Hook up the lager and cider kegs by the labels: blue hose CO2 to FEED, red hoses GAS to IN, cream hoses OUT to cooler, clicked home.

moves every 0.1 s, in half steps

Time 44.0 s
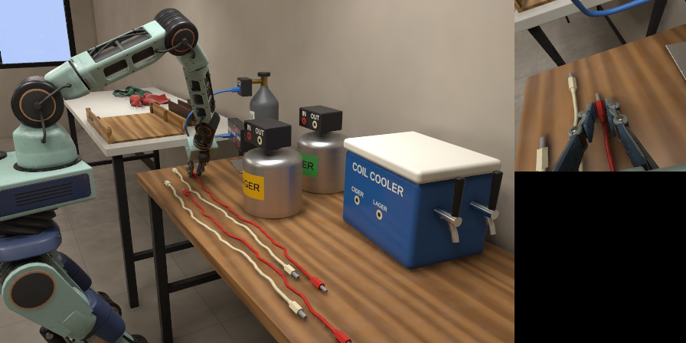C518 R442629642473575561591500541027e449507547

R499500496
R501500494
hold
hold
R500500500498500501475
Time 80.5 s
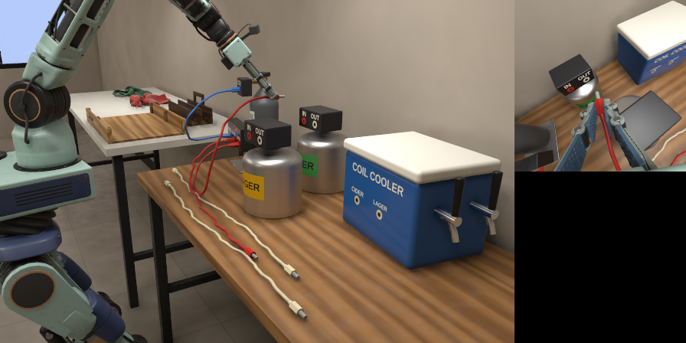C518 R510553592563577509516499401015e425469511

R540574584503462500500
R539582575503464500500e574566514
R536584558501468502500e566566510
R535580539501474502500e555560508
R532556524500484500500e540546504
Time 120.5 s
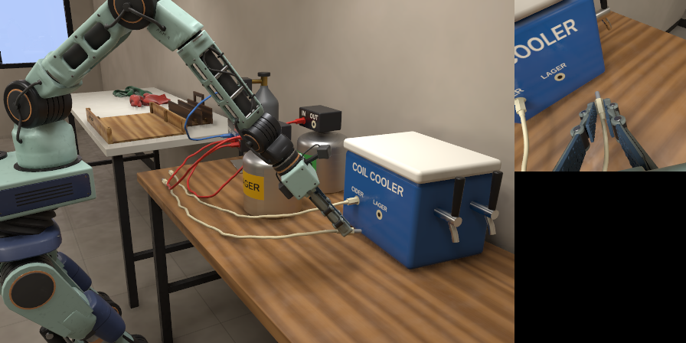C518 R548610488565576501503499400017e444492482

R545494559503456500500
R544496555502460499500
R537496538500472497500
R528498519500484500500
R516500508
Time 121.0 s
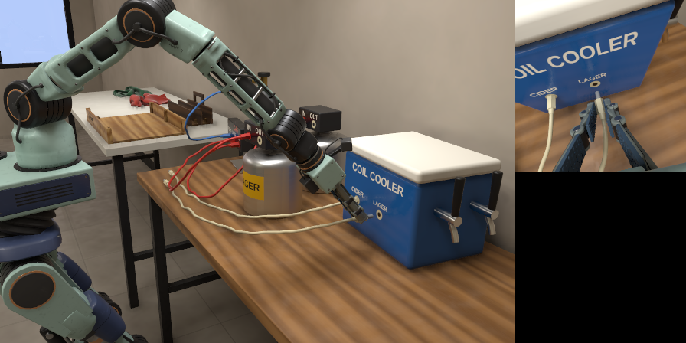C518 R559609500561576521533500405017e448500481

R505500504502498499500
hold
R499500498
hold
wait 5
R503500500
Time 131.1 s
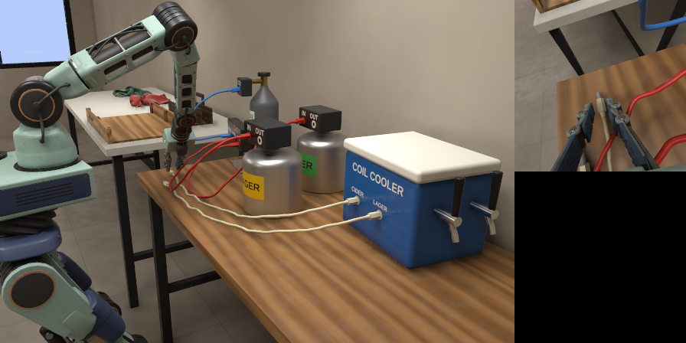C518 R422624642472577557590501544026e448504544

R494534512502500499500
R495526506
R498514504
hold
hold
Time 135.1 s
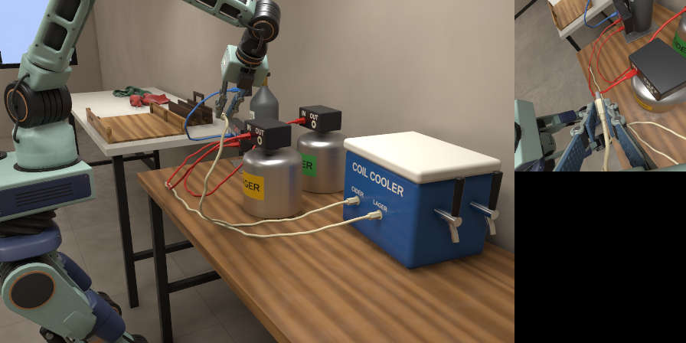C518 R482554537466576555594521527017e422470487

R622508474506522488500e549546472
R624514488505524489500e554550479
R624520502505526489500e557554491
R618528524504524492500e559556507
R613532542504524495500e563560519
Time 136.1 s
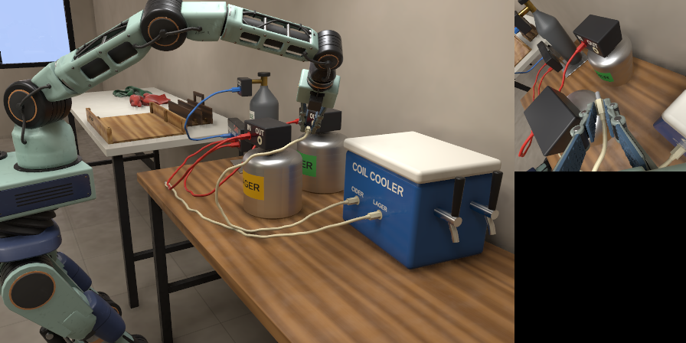C518 R536569559497574568597519484017e453501495

R531528613501548504500
R507516606501550504500
R493512601499548506500
R489506584498540504500
R490502571500534503500
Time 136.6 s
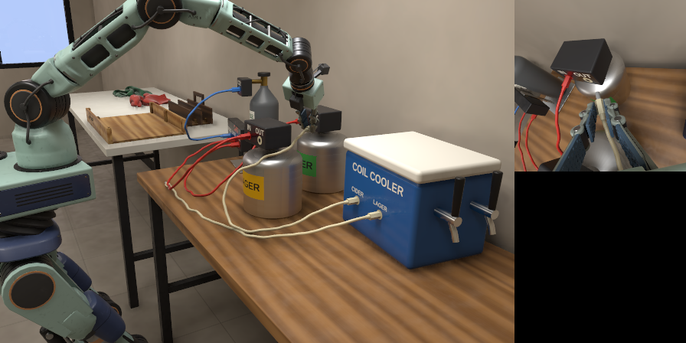C518 R537573585519575564582524447017e448491508

R488502553501536502500
R482502540500538500500
R483500527499532498500
R489500515500522500500
R496502508500512500500
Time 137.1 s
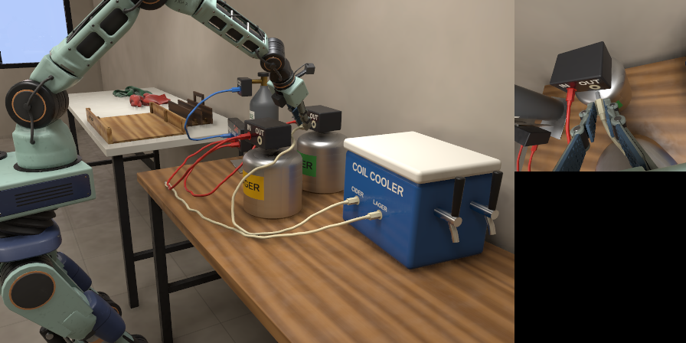C518 R534574593535575556564524427017e440482517

R500500503500504500500
R500500500
hold
hold
hold
R500498503500504500500
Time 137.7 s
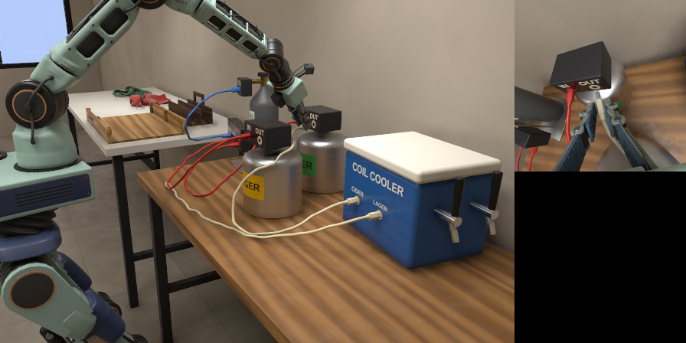C518 R534574593536575556564524427017e440482517

R499498506500508500500
R499498508500510500500
R498500511500512500500
R500500510500512500500
R500500510498512501500
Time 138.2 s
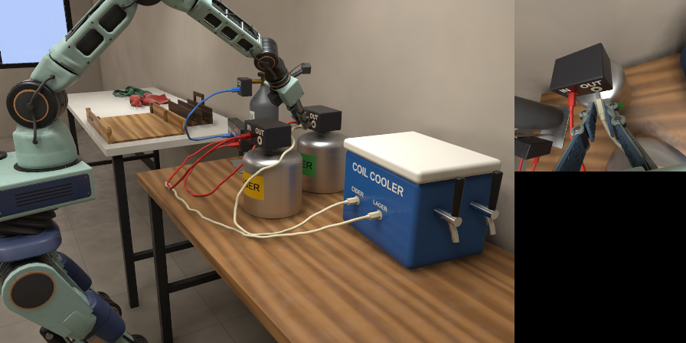C518 R534574595541575552557524421017e437480521

R501500509498514501500
R501498512500516500500
R503498510500516500500
R504500509500516500500
R504500509500514500500
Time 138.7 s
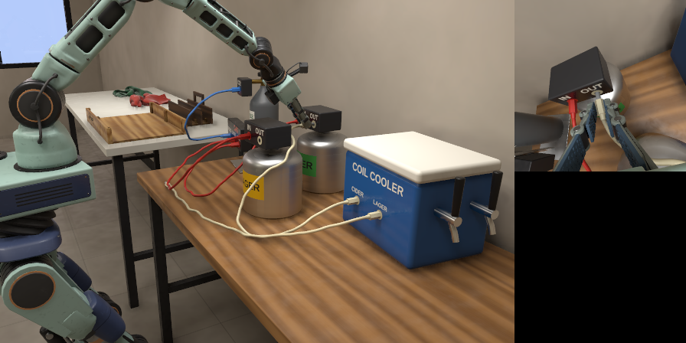C518 R534574597547575547546525415017e434478529

R505498507500512500500
R506498505
R509498506e497504520
R511498505500502497500e498504518
R512498506500502497500e500504514
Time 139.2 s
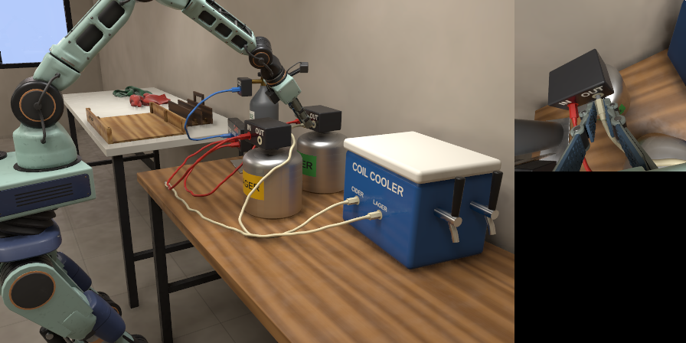C518 R536574599549575544541525412017e432479535

R513498505e503506510
R513500505
R515500507
R516500508
R519500509
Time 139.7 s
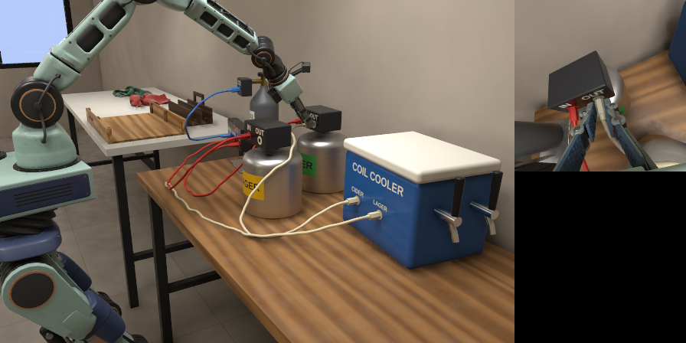C518 R537574600548576544541524412017e433480537

R519500509
R519500509
R517500507
R519500509
R521500509
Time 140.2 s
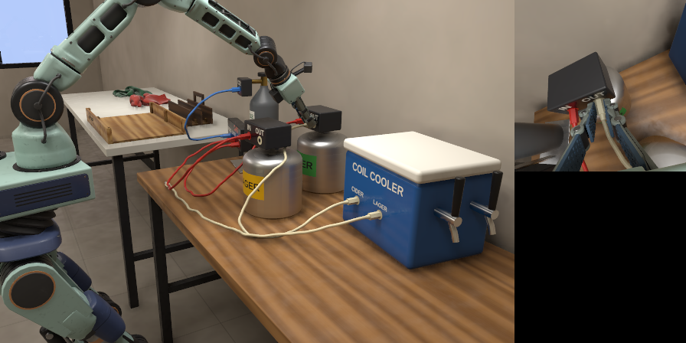C518 R538574600548576544541525412017e434481538

R503504500500500500500
R501502502500500497500
hold
R504500502
hold
hold
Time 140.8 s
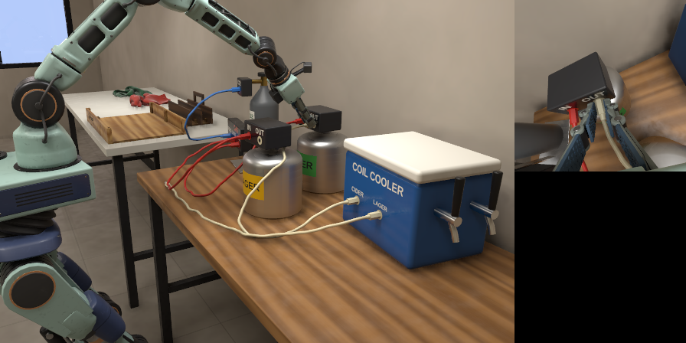C518 R538574600548576544541524412017e433481538

R501498502502502496500
R500498500
R500498500502500499500
hold
hold
R497498500
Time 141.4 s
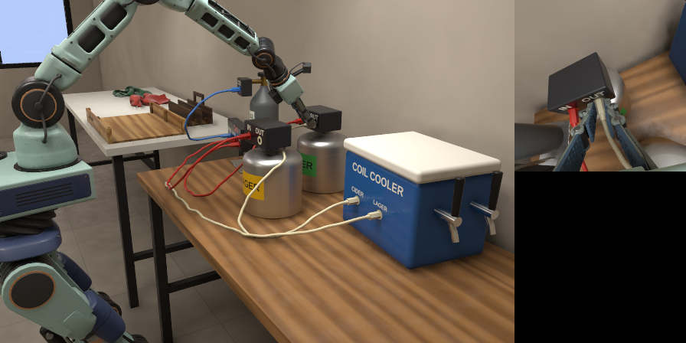C518 R538574600549575544541525412017e433480537

R497498500500500500514
R497498500500500500513
hold
R499502498
R499500498
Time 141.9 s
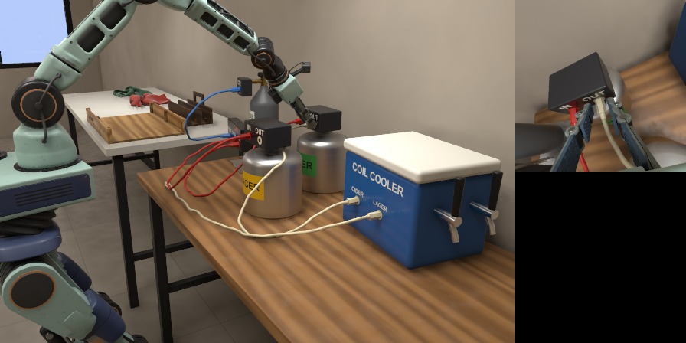C518 R538574600549575544541525412030e433480537

R495488493
R489474488500498500500
R471456477499490498500
R451448473497482500500
R425460495494468499500
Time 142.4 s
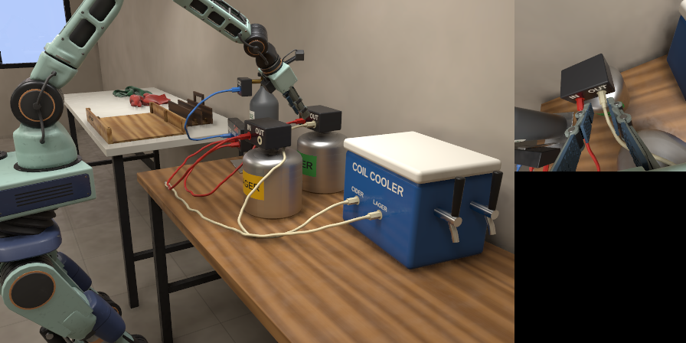C518 R530564595546575548550523416030e427473530

R401490526493456497500
R390510542493450497500
R388520543493448497500
R387528534495448496500
R388536526495452496500
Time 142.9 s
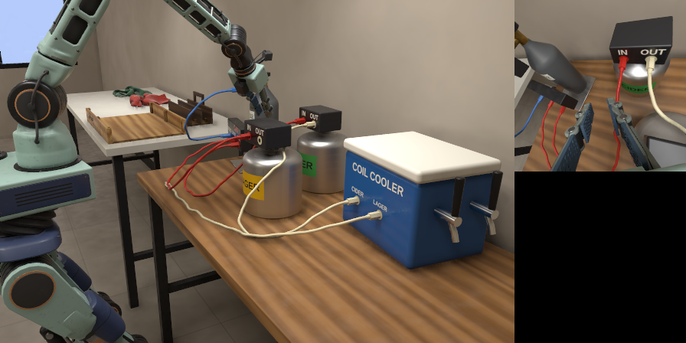C518 R503567604527576559580516442030e422468522

R386540515497452495500
R387544510498452497500e508502467
R391546502498454497500e514506468
R392548501498454497500
R390552500498454497500
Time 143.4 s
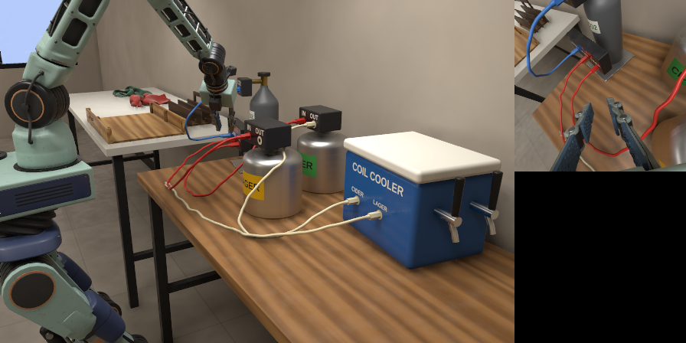C518 R470580606503578563598509485030e423468514

R392554501499454496500
R392558501499454496500
R397560500499456496500
R398562499501456494500
R398564499501456494500
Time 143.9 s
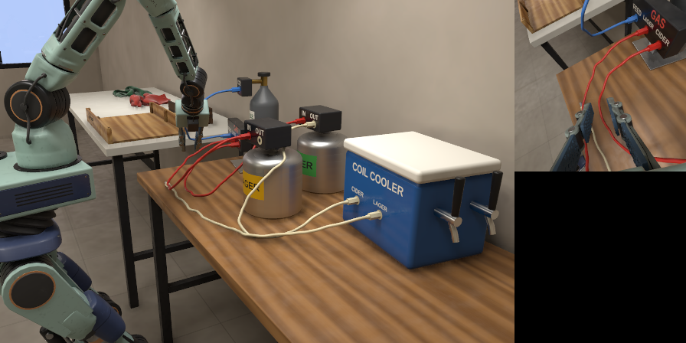C518 R442597606481578560596503526030e432474512

R410562501501460494500
R424556503499466496500
R449546504500476497500
R475532506500486500500
R492516503500494500500
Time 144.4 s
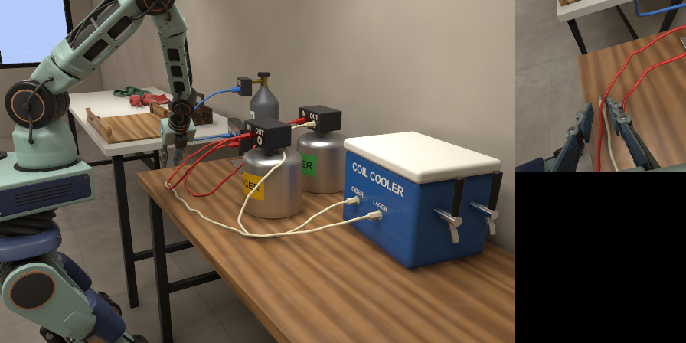C518 R427609607470578554588500548030e442483517

hold
R500500500
hold
R498502501
R493506510
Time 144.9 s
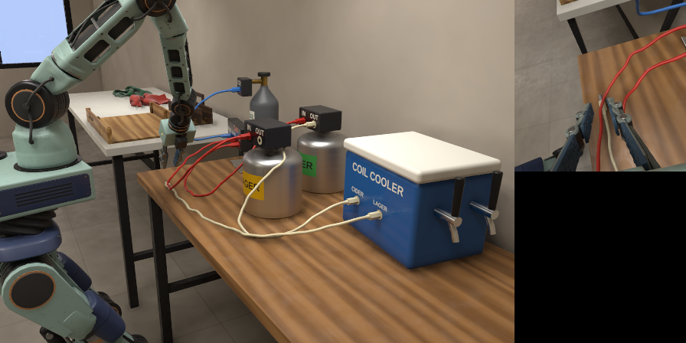C518 R427609608470578554588500548030e442484517

R483512524497498500500
R473520541495498496500
R464528553495500496500
R460532558495500496500
R465534554495500496500
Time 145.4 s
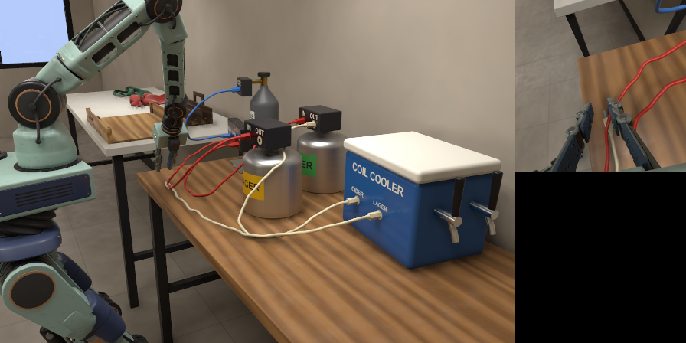C518 R418616620471581551587500549030e442488532

R471538543495500496500
R482542530495500496500
R494542516
R502540503499500498500
R510526490
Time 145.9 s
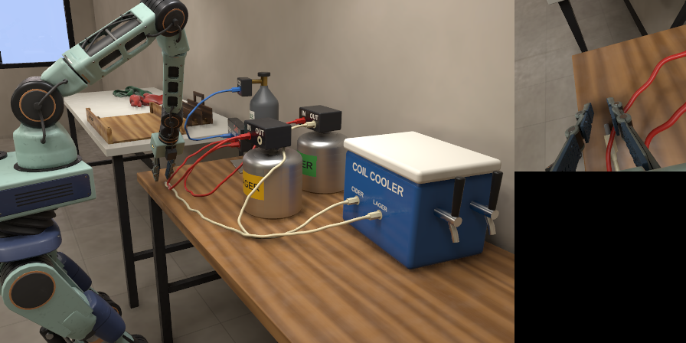C518 R416627626473584548587500549030e443495544

R516512481
R520504476503500500500
R520502476504500502500
R519502474504500502500
R516502474504500502500
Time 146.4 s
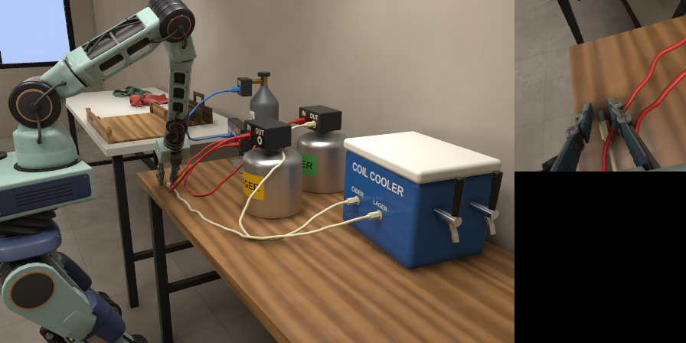C518 R421628619472582550587500549030e448499536

R514500475505500504500
R515500472505500504500
R513502474505500504500
R510500480505500504500
R506500488
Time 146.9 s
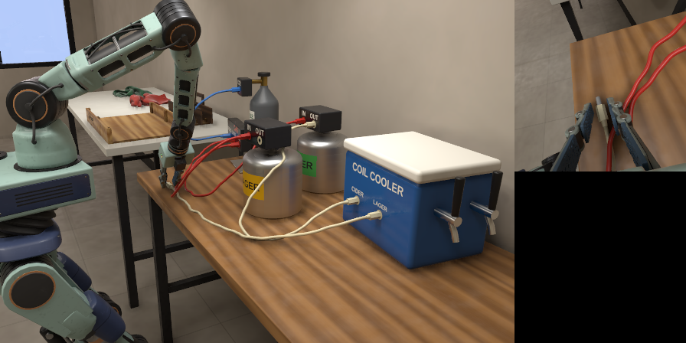C518 R424628613470579554587500549030e454503524

hold
hold
hold
R502500499
hold
hold
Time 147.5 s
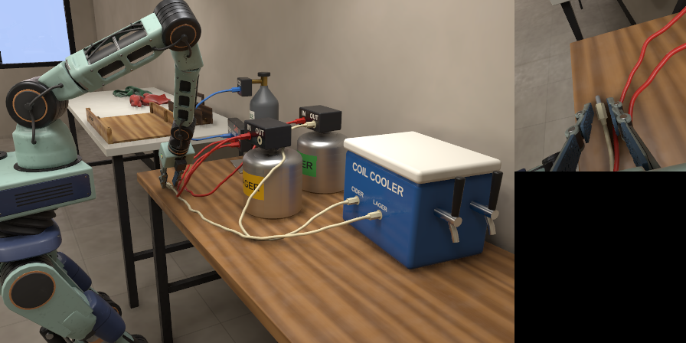C518 R424628613470579554587500549030e454503523

R502502496500498500500
R504504492500496500500
R506504491500496500500
R506504491500496500500
hold
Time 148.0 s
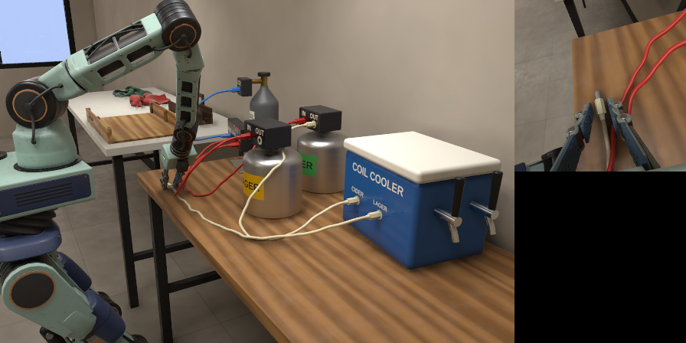C518 R426629611468578553586500552030e454503523

R500500497
hold
R500500500500500500470
hold
hold
R500500500
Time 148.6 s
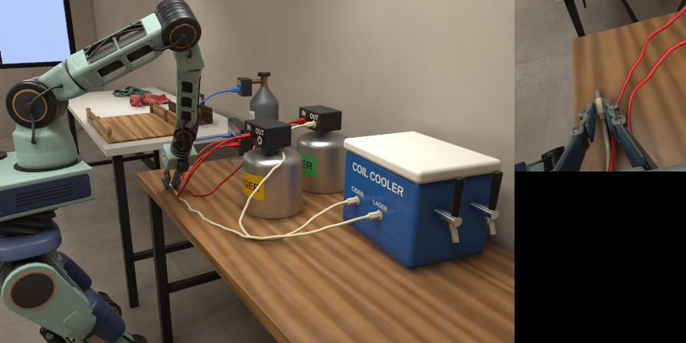C518 R426629611468578553586500552017e454503523

hold
hold
hold
hold
R494488495500502500500
R482474486500504503500
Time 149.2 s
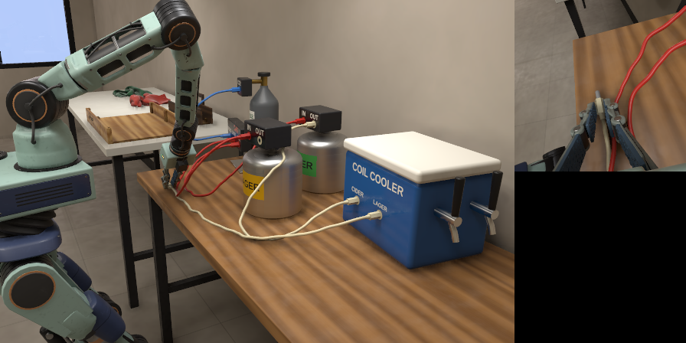C518 R425628610468578553586500551017e454502522

R468458466497502510500
R461444445493498515500e470444462
R465432427493494517500e459430456
R478428415492492520500
R502422413493496517500
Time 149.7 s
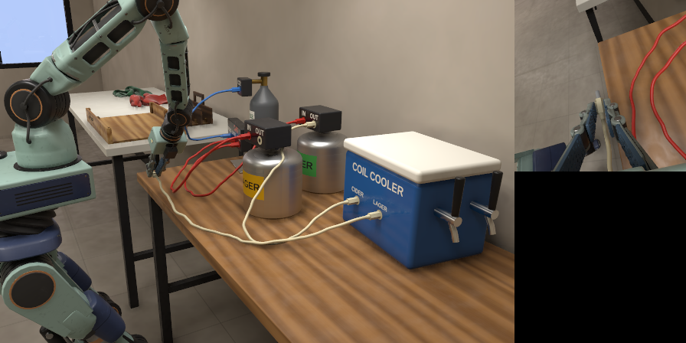C518 R417611592457576548584514553017e444486511

R524420414495502513500
R538420419495506511500
R547420422496508508500
R559424424497512507500
R566426424497518507500e434464466
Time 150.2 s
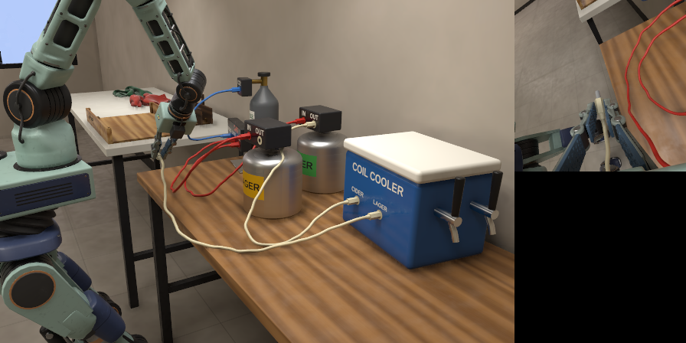C518 R427591573456575549586521546017e424468500

R573432426499524506500
R580436430501528504500
R587440433502534506500
R592448437503538505500
R594456443504544502500
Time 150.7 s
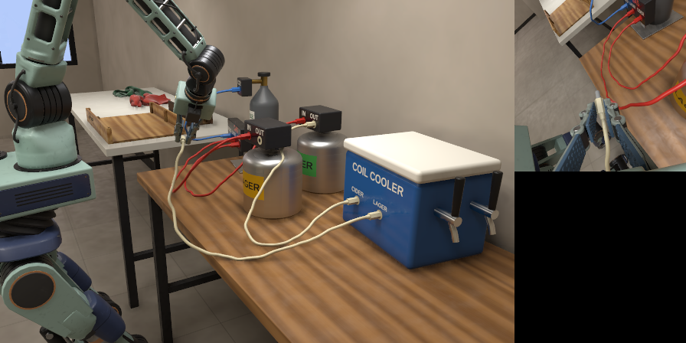C518 R452573553471572563596525516017e411463493

R595462447504548502500
R592468454501550502500
R585476461501552502500e480494490
R572488473500554500500
R560496481499554498500
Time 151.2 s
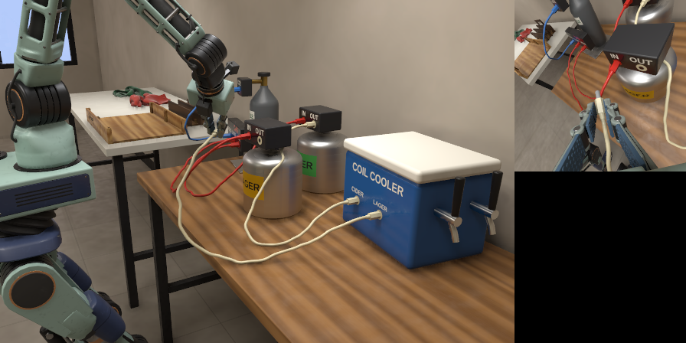C518 R474567542502571571592527471017e406461491

R549506492497554500500
R538514502496554501500
R530522511495554503500
R525526514495552503500
R523526515495550503500
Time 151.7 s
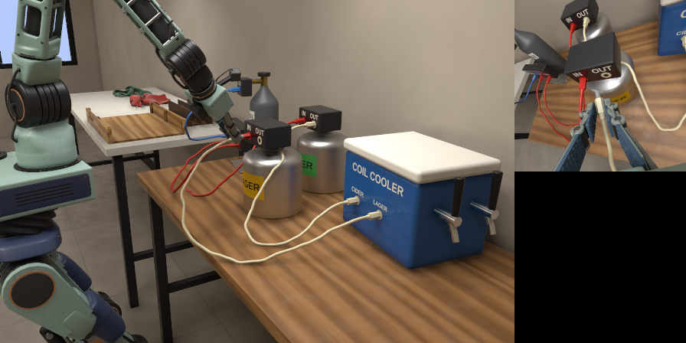C518 R484572544533573559566527430017e400458497

R522522517495546503500
R522516517497532502500
R520510515500520503500
R513504508501510502500
hold
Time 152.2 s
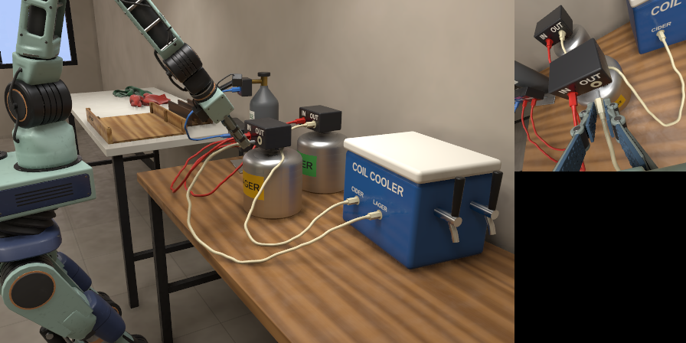C518 R488575547543575550548528417017e400458500

hold
hold
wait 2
R503498500
R508498501498500501500
R510498503
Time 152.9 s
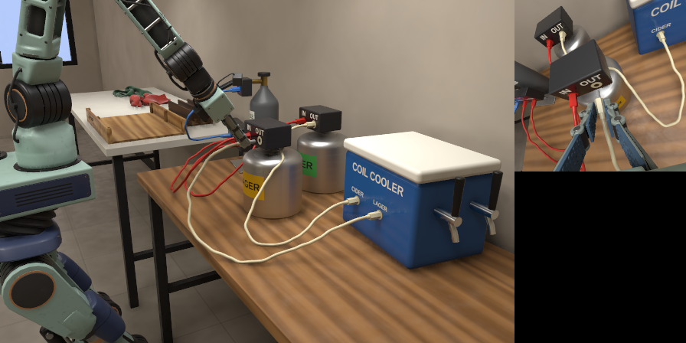C518 R489575547543575550548528417017e401458500

R510498503
R510498503
R510498503
R510500503
R508500504
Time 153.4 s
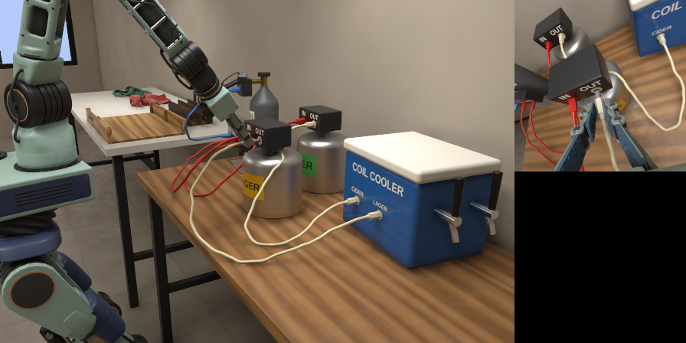C518 R492575548543576550548528417017e402458500

R509500506
R509498506
R508500504
R511500505
R512500506
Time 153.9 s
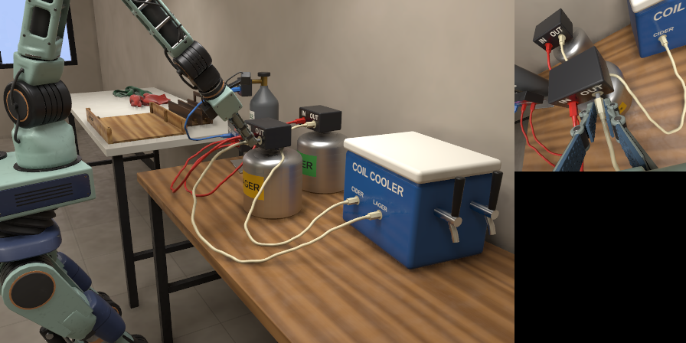C518 R493575549543576550548528417017e404459500

R512500506
R511500505
R513500505
R515502507499500498500e511506492
R516502508
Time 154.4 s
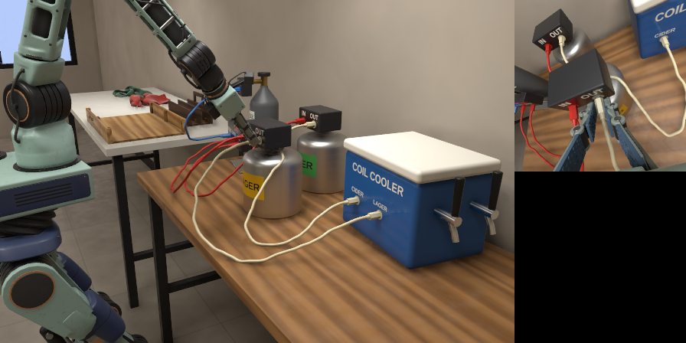C518 R495575550542576549548527417017e406460499

R519500509
R520500510
R519500509
R519500509
R523500511
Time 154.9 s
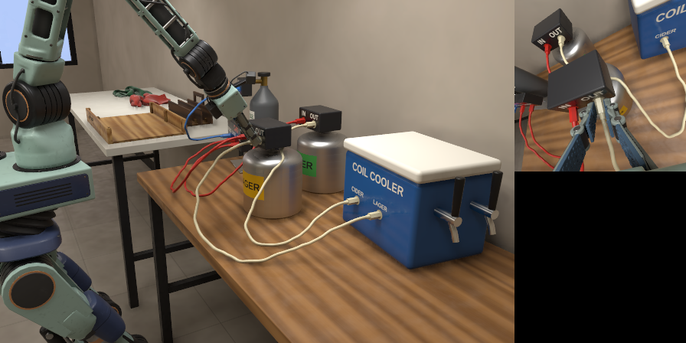C518 R496575551542576549548527417017e407460499

R503502500500500500500
hold
R503502500500502497500
hold
hold
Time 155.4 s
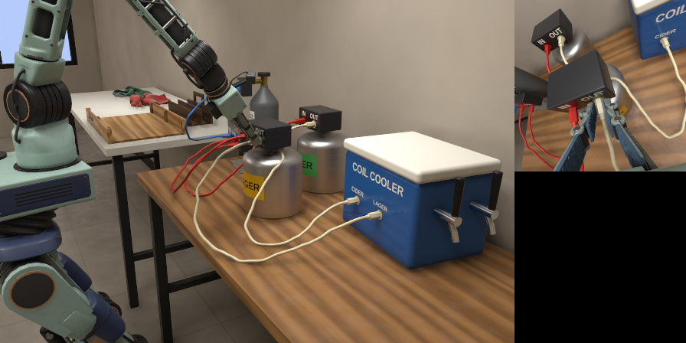C518 R496575551542576549548527416017e406460499

hold
R502500499
R499500498502500499500
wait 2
R499500498
hold
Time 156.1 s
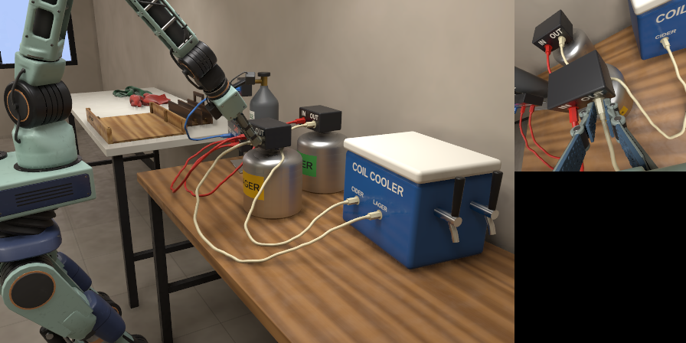C518 R496575551543576549548528417017e406460499

R499500498500500500514
R499500498500500500513
hold
hold
R499498498
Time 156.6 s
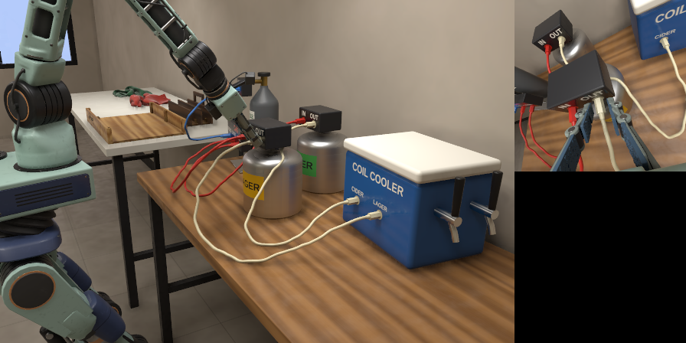C518 R496575550543576549548528417030e406460499

R495488493
R488474487
R477454472
R468438459
R469420453
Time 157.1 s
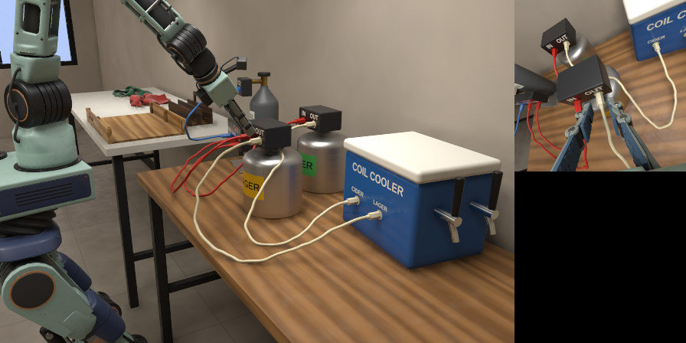C518 R490563544543576549548527417030e394456504

R477410455
R487410458
R493418463
R497438472
R499460481
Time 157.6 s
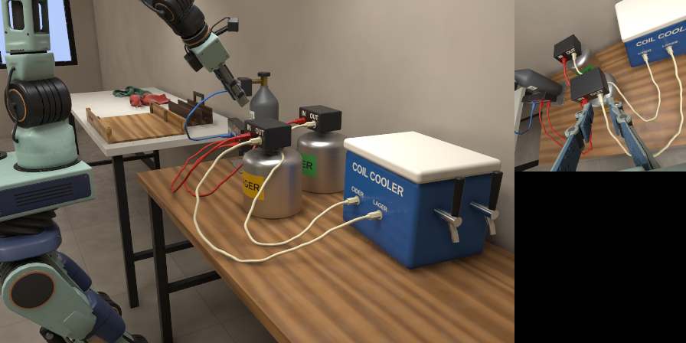C518 R487543534543576549548527417030e379453511

R499482491500500500500
hold
R500500500
hold
hold
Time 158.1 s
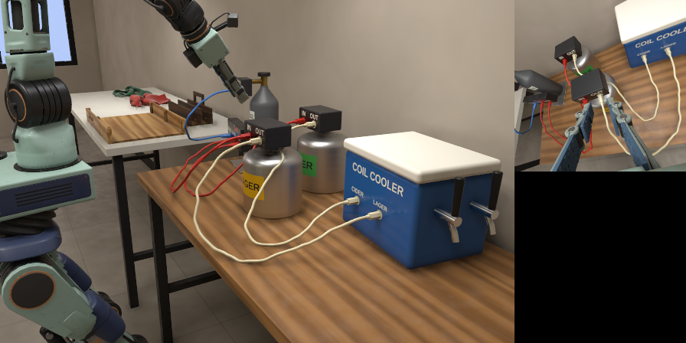C518 R487542533543576549548527417030e378453512

hold
hold
hold
hold
hold
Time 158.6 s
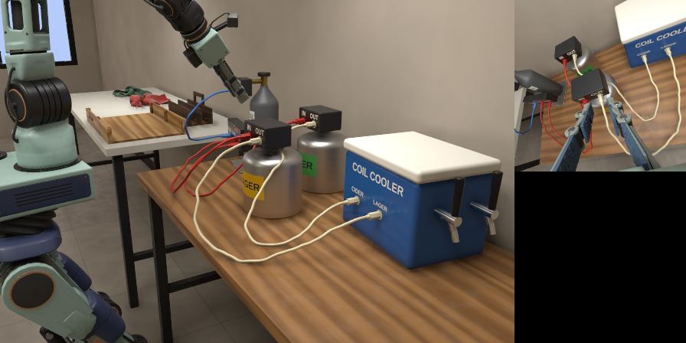C518 R487542533543576549548527417030e378453512

hold
